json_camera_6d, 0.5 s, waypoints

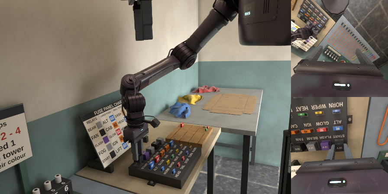R -29 223 870, 5 97 24, -47 24 -85, 27. L -6 -142 516, 6 97 23, 16 22 -96, 110. Base. Camera 498, -5 -97 -24
{"right": {"position": [-0.029, 0.223, 0.870], "rotation": [0.881, 0.067, -0.469, -0.471, 0.236, -0.850], "gripper": 0.027}, "left": {"position": [-0.006, -0.142, 0.516], "rotation": [0.986, -0.091, 0.138, 0.155, 0.224, -0.962], "gripper": 0.110}, "base": [0.000, 0.000, 0.000]}

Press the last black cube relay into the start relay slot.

{"right": {"position": [-0.029, 0.232, 0.874], "rotation": [0.880, 0.067, -0.469, -0.471, 0.235, -0.850], "gripper": 0.000}, "left": {"position": [-0.006, -0.142, 0.516], "rotation": [0.986, -0.091, 0.138, 0.155, 0.223, -0.962], "gripper": 0.110}, "base": [0.000, 0.000, 0.000]}
